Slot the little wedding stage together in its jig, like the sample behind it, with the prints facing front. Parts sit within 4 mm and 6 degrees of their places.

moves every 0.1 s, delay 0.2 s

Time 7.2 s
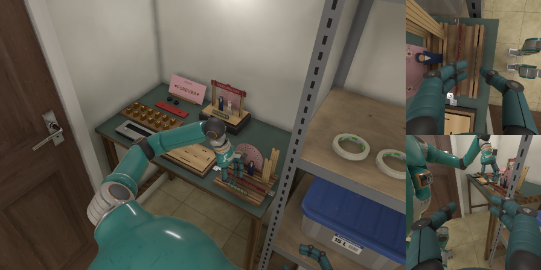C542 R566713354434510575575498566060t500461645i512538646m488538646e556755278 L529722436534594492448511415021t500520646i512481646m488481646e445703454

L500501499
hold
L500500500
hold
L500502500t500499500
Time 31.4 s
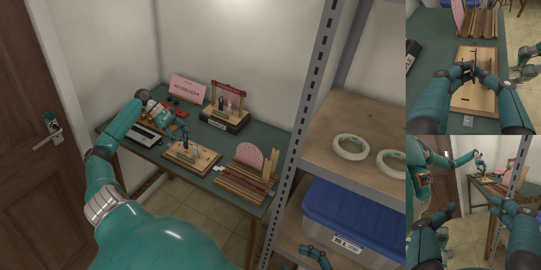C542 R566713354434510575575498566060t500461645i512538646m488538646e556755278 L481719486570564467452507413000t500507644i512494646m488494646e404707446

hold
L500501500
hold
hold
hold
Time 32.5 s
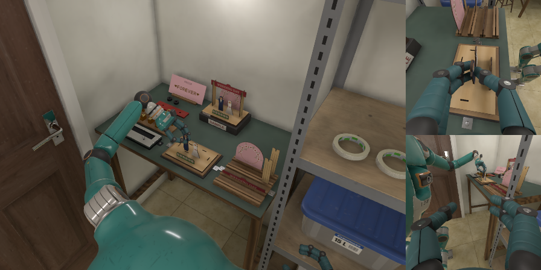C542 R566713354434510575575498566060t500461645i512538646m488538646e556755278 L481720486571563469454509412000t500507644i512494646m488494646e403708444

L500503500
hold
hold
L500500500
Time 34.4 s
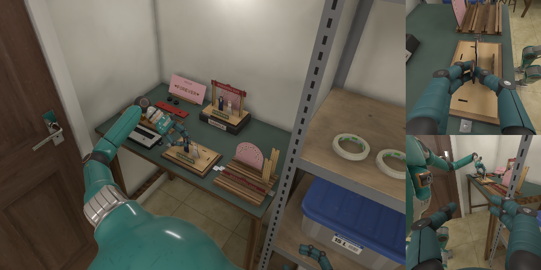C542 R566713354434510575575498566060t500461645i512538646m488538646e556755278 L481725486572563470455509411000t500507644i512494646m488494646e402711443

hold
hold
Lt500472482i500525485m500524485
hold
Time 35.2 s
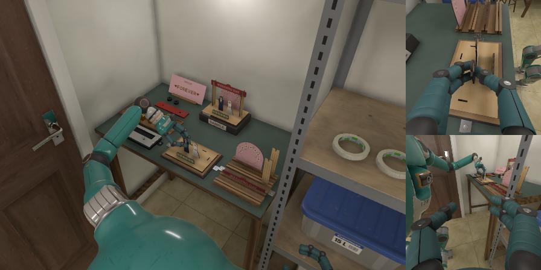C542 R566713354434510575575498566060t500461645i512538646m488538646e556755278 L481725486572563470455509411000t500507645i512494646m488494646e402711443

Lt500503500i500497500m500497500
Lt500503500i500497500m500497500
Lt500507500i500492500m500494500
Lt500505500
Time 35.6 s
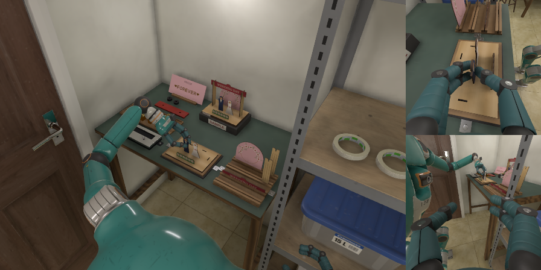C542 R566713354434510575575498566060t500461645i512538646m488538646e556755278 L481725486572563470455509411003t500511645i512491647m488491646e402711443

Lt500504500m500495500
Li500498500m500497501
L500499500t500503501i500498500m500496501
L500490500t500504501i500497500
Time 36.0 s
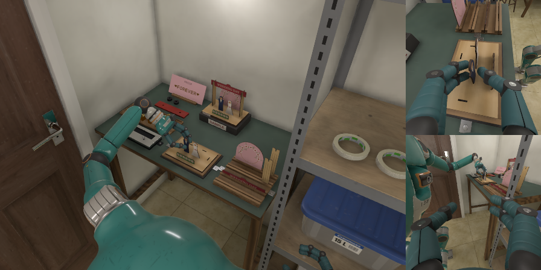C542 R566713354434510575575498566060t500461645i512538646m488538646e556755278 L481725486572563470455509411015t500516645i512484647m488485646e402711443

L500478500t500503500m500497500
L507469498
L516465496e508483510
L529474492500501501500
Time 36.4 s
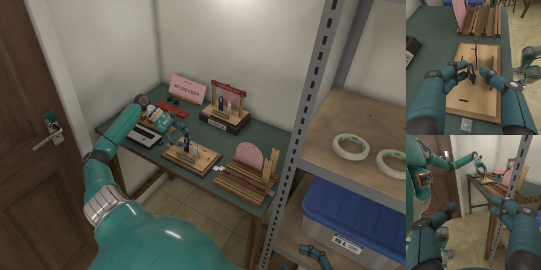C542 R566713354434510575575498566060t500461645i512538646m488538646e556755278 L481719486572563470455509411021t500520646i512481647m488482647e403707445

L541486489
L547493488500501501500
L548494488
L548494487500500501500
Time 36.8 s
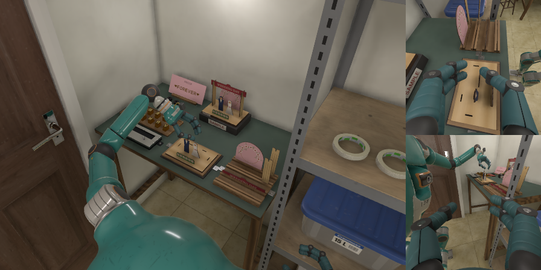C542 R566713354434510575575498566060t500461645i512538646m488538646e556755278 L496709482571564469454509412022t500520645i512481647m488481647e413704450

L548494487500500501500
L548494488500501501500
L548494488
L546494488501500501500
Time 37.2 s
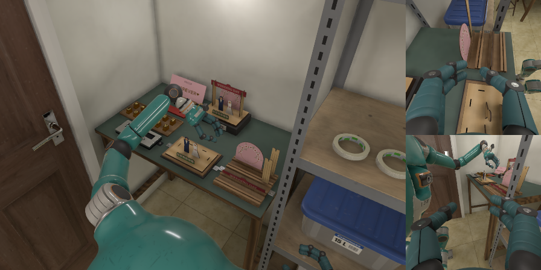C542 R566713354434510575575498566060t500461645i512538646m488538646e556755278 L517706476569565469453508412022t500520645i512481647m488481647e428703454

L542494489501500501500
L535495491
L526497493500500500500
L517498496
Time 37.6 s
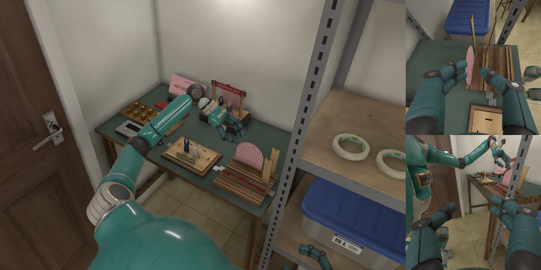C542 R566713354434510575575498566060t500461645i512538646m488538646e556755278 L537704471568566468452508413022t500520645i512481647m488481647e444700455

L510499498
L505500499
L503499499
hold
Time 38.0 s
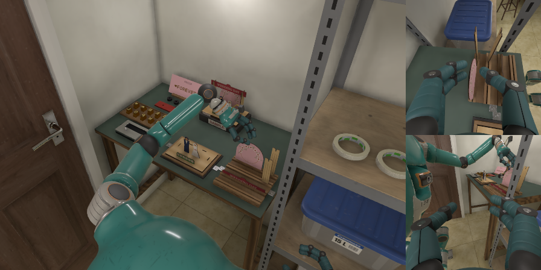C542 R566713354434510575575498566060t500461645i512538646m488538646e556755278 L544703470568567468452508413022t500520645i512481647m488481647e448699454

hold
hold
hold
L501507503498500502500
L502515505497500503500t500498500i500503500m500503500
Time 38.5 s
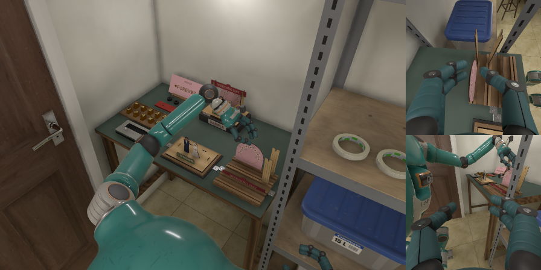C542 R566713354434510575575498566060t500461645i512538646m488538646e556755278 L545703470568566468452508413022t500520645i512481647m488481647e449699454

L502519504497500502500t500496499i500504499m500504499
L500519501t500497500i500504500m500503500
L500516500t500496499i500504499m500504499
L500513500t500490496i500509497m500508497
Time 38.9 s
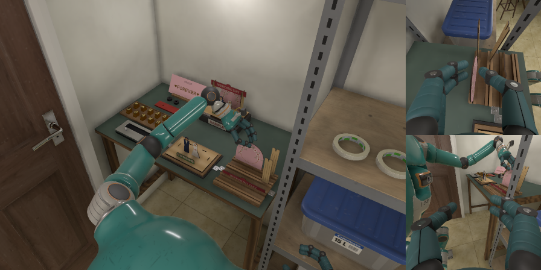C542 R566713354434510575575498566060t500461645i512538646m488538646e556755278 L545710471566567466452503413016t500517645i512484647m488484646e450701453

L500508500t500498500i500502500m500502500
Lt500495499i500504499m500504499
Lt500505503i500496502m500496502
Lt500499502i500503501m500502501
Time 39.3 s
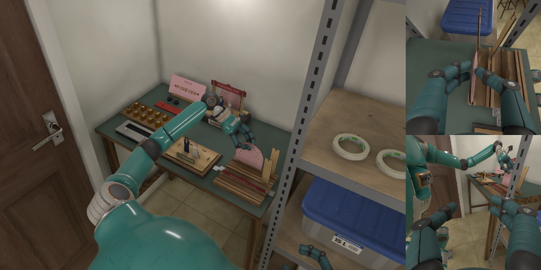C542 R566713354434510575575498566060t500461645i512538646m488538646e556755278 L545714471566567466452503413006t500512644i512489646m488488645e449703453

Lt500499502
Lt500496500i500505500m500504500
Lt500495500i500505500m500504500
Lt500495500i500505500m500504500
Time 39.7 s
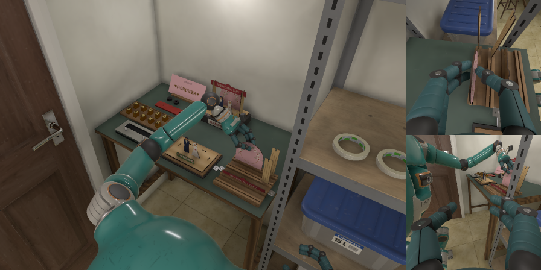C542 R566713354434510575575498566060t500461645i512538646m488538646e556755278 L545714471566567466452503413003t500511646i512491647m488490646e449703453

Lt500500499i500501500m500504500
Lt500498499i500502499m500501500
Lt500486493i500511495m500509496
Lt500474486i500520490m500517491
Lt500468479i500526485m500523486
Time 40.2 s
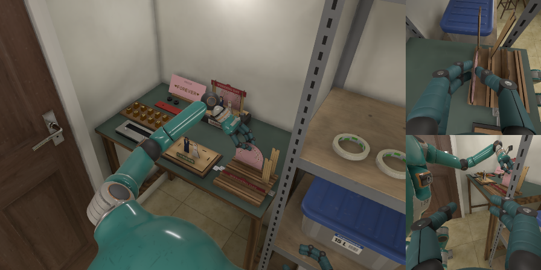C542 R566713354434510575575498566060t500461645i512538646m488538646e556755278 L545714471566567466452503413000t500509646i512493647m488493647e449703453

L500496500
L500488500i500526485m500523487
L495482502
L485482506
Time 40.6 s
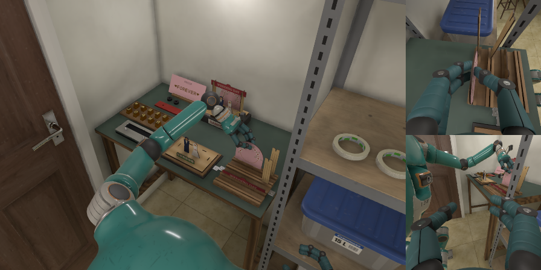C542 R566713354434510575575498566060t500461645i512538646m488538646e556755278 L545712471566567466452503413000t500507645i512493647m488493646e450702453

L473487511
L462493517501500500500
L456497519
L455498519501500499500
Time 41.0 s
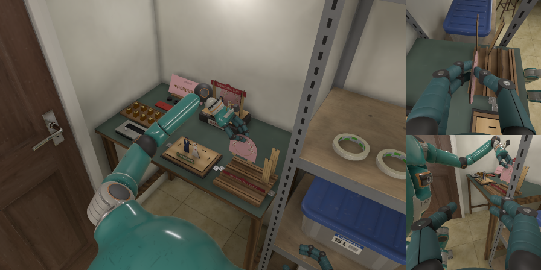C542 R566713354434510575575498566060t500461645i512538646m488538646e556755278 L534706476566567466452504413000t500507645i512493647m488493646e442700455

L455499519e468496500
L455498519
L455498519501500500500
L456498519
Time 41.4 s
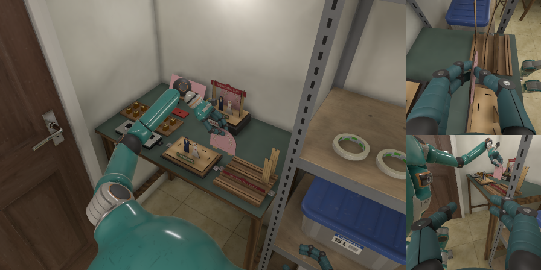C542 R566713354434510575575498566060t500461645i512538646m488538646e556754278 L514705484567567467452505412000t500507645i512493647m488493646e429698455

L460498517501500500500
L467499514
L477501510
L486503507
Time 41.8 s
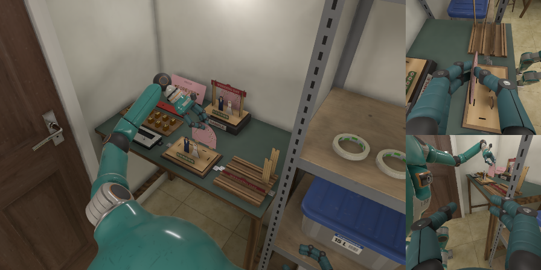C542 R566713354434510575575498566060t500461645i512538646m488538646e556754278 L496704492567567468452506412000t500507645i512493647m488493646e420696454

L492505504t500471481
L497506501
L500505500
L501503500
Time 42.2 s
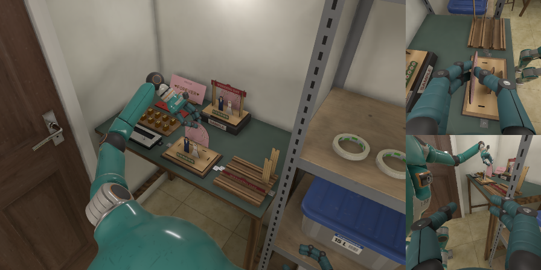C542 R566713354434510575575498566060t500461645i512538646m488538646e556754278 L492706494567567468452506412000t500507645i512493647m488493646e418696453

hold
hold
L500500500501500499500
hold
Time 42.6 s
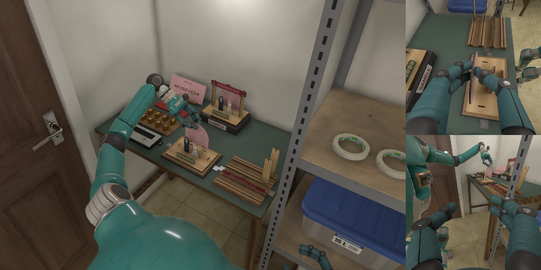C542 R566713354434510575575498566060t500461645i512538646m488538646e556754278 L492707494567567468452506412000t500507645i512493647m488493646e418697453

L500500500500500500500
L500501499
L500503499i500527484m500524486
L501504499501501499500
L501504498
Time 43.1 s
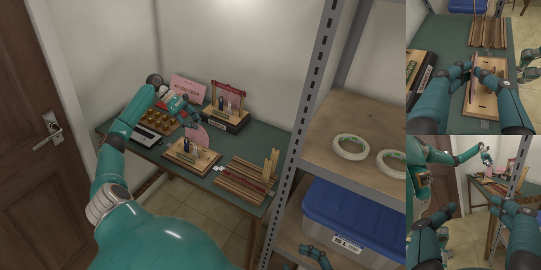C542 R566713354434510575575498566060t500461645i512538646m488538646e556754278 L492707493567567469452507413000t500507645i512493647m488493646e417697453

L501504499501500499500
L500504500
L500503500
hold
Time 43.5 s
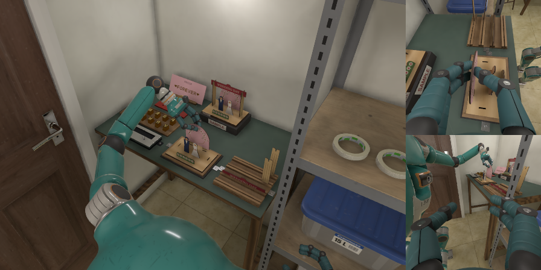C542 R566713354434510575575498566060t500461645i512538646m488538646e556754278 L492709493568567469452509413000t500507645i512493647m488493646e416699452

hold
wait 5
L500500499499500499500
L499500499
hold
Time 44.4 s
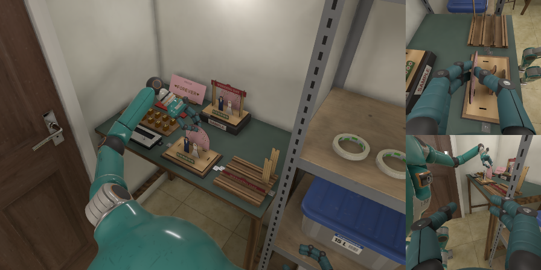C542 R566713354434510575575498566060t500461645i512538646m488538646e556754278 L492709493568566469452509413000t500507645i512493647m488493646e416699452

hold
L500500500
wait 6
L500501500499499500500
hold
L500502500
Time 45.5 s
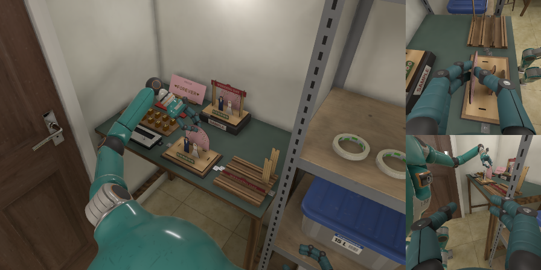C542 R566713354434510575575498566060t500461645i512538646m488538646e556754278 L492710493569566469452508413000t500507645i512493647m488493646e416699452

L500504500t500472482
L500506500
L500506500
L500505500
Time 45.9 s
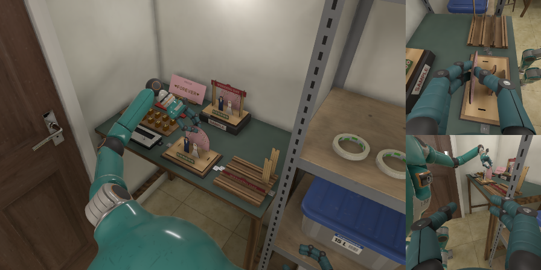C542 R566713354434510575575498566060t500461645i512538646m488538646e556754278 L492711493569565469452508412000t500507645i512494647m488493646e416700452

L500504501
hold
hold
hold
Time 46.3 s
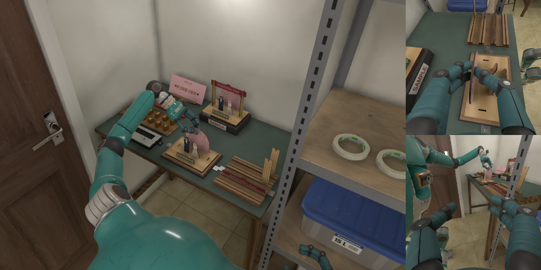C542 R566713354434510575575498566060t500461645i512538646m488538646e556754278 L492713493569565469452508412000t500507645i512494647m488493646e416701452

Lt500476486i500523487m500520489
Lt500482491i500519491m500516492
Lt500488494i500514493m500511494
Lt500493497i500510495m500507496
Lt500495498i500508496m500506497
Lt500495498i500507497m500504498
Lt500497499i500505498m500503499
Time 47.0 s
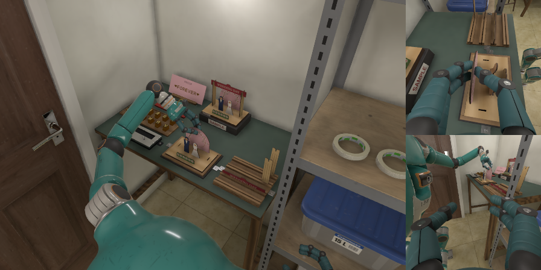C542 R566713354434510575575498566060t500461645i512538646m488538646e556754278 L492713493569566469452508412000t500509646i512493647m488492646e416701452

Lt500499500i500502500m500501500
Lt500501500i500499500m500499500
Lt500502500i500498500m500498500
Li500498499
hold
Lm500501500
Li500498500m500499500
hold
Li500499500
Lt500504499i500496500m500496500
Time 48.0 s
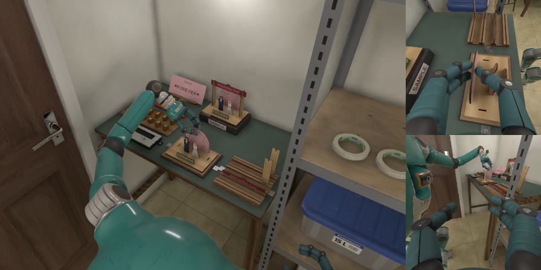C542 R566713354434510575575498566060t500461645i512538646m488538646e556754278 L492713493569565469452508412004t500511646i512490647m488490646e416701452

Lt500506499i500495500m500494500
Lt500505500
Li500497500
hold
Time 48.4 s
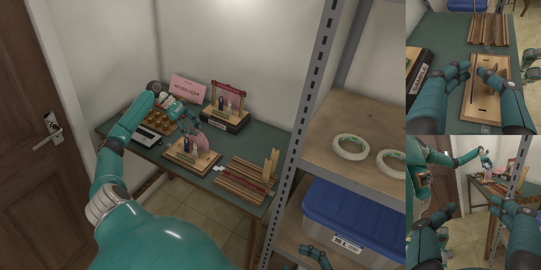C542 R566713354434510575575498566060t500461645i512538646m488538646e556754278 L492713493569565469452508412013t500516645i512485647m488485646e416701452

hold
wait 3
Lt500495500i500505500m500504500
hold
Lt500494500i500505500m500504500
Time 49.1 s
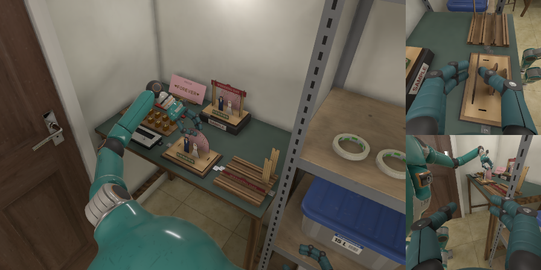C542 R566713354434510575575498566060t500461645i512538646m488538646e556754278 L492713493569565469452508412015t500517646i512484647m488484646e416701452

Lt500495500i500505500m500504500
Lt500495500i500505500m500504500
Lt500495500i500505500m500504500
Lt500499500i500501500m500504501
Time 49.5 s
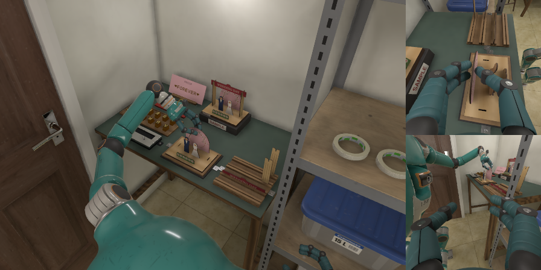C542 R566713354434510575575498566060t500461645i512538646m488538646e556754278 L492713493569565469452508412003t500510646i512490647m488489646e416701452

Lm500505500
Lt500487493i500511495m500508496
Lt500475485i500520490m500516490
Lt500467478i500526486m500523486
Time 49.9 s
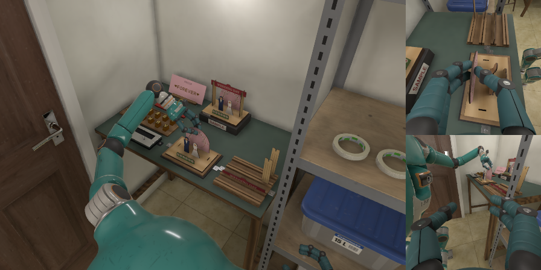C542 R566713354434510575575498566060t500461645i512538646m488538646e556754278 L492713493569565469452508412000t500509646i512491647m488492647e416701452

Lt500469479
Lt500470480
Li500526486
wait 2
Lt500475485i500521489m500519490
Lt500480489i500517492m500515493
Lt500486493i500512494m500510495
Lt500491496i500508497m500506497
Lt500493498i500506498m500504498
Lt500495498i500505498m500504498
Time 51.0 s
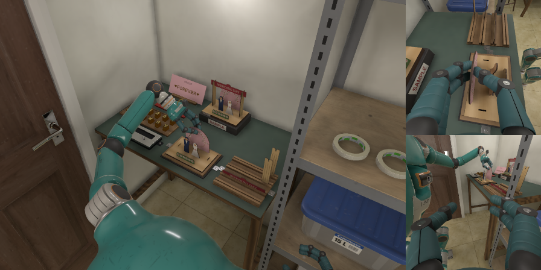C542 R566713354434510575575498566060t500461645i512538646m488538646e556754278 L492713493569565469452508412000t500507646i512492647m488491646e416701452

Lt500497499i500504499m500503499
Lt500499499i500502499m500501499
Lt500500499i500499500m500499500
Lt500502500i500498500m500498500
Lm500498500
Lt500501500
Lm500501500
Lt500502500m500501500
hold
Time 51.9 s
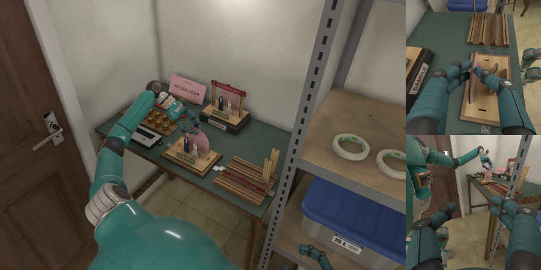C542 R566713354434510575575498566060t500461645i512538646m488538646e556754278 L492713493569565469452508412003t500510646i512489647m488489646e416701452

Li500500499
Lt500504500i500497499m500497500
Lt500506500i500494500m500494501
Li500495500m500495500
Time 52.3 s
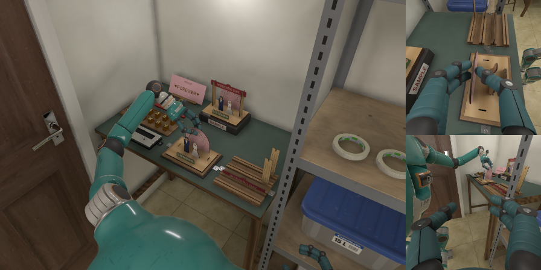C542 R566713354434510575575498566060t500461645i512538646m488538646e556754278 L492713493569565469452508412006t500512646i512489646m488489646e416701452

hold
hold
Lm500499500
hold
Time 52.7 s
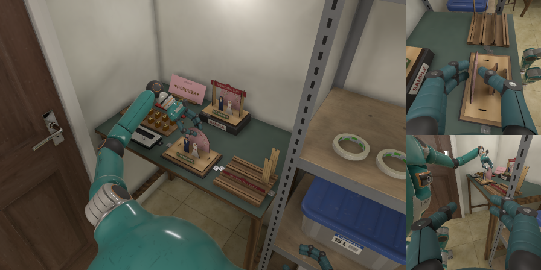C542 R566713354434510575575498566060t500461645i512538646m488538646e556754278 L492713493569565469452508412015t500517646i512484647m488485646e416701452

hold
hold
hold
hold
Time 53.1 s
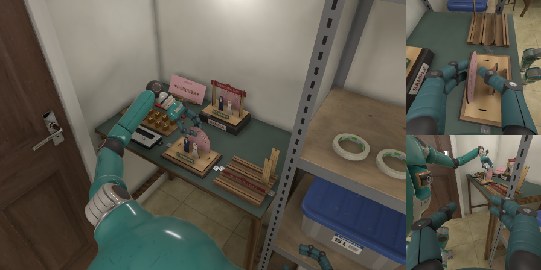C542 R566713354434510575575498566060t500461645i512538646m488538646e556754278 L492713493569565469452508412016t500517646i512484647m488484646e416701452

Lt500494500i500505500m500505500
hold
Lt500494500i500505500
Lt500494500i500505500m500505500
Lt500494500i500505500m500505500
Lt500495500i500505500m500505500
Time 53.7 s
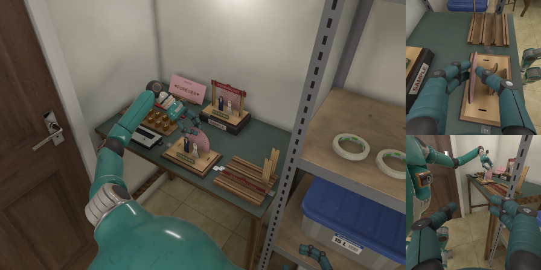C542 R566713354434510575575498566060t500461645i512538646m488538646e556754278 L492713493569565469452508412004t500510646i512490647m488489647e416701452

Lt500499500i500501500m500501500
Lt500487493i500510495m500509495
Lt500476485i500519490m500518490
Lt500468478i500525486m500525486
Lt500470479m500524487
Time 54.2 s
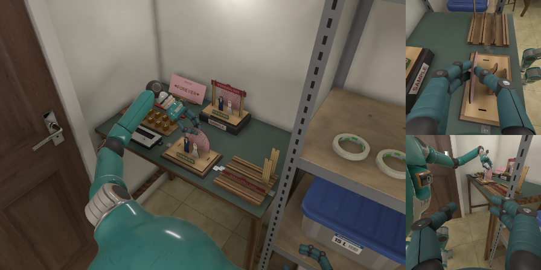C542 R566713354434510575575498566060t500461645i512538646m488538646e556754278 L492713493569565469452508412000t500507646i512492647m488492646e416701452

Lt500475484i500521489m500520490
Lt500481489i500516492m500515493
Lt500486493i500512494m500511495
Lt500492496i500508496m500507497
Lt500494497i500506497m500505498
Lt500495498i500505498m500504499
Lt500496498i500504499m500503499
Lt500498499i500502499m500502499
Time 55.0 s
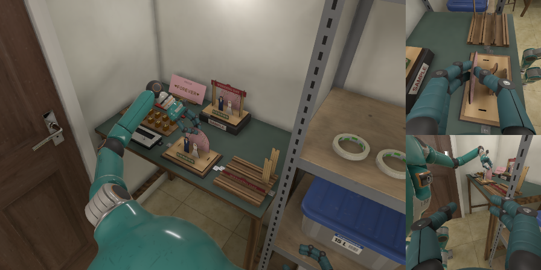C542 R566713354434510575575498566060t500461645i512538646m488538646e556754278 L492713493569565469452508412000t500508645i512492646m488492646e416701452

Lt500499500i500501500m500501500
Lt500501500i500499500m500499500
Lt500502500i500498500m500498500
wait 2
Lt500501500m500501500
Lm500501500
Lt500501500m500500499
Lm500499500
Lt500506500i500495500m500494500
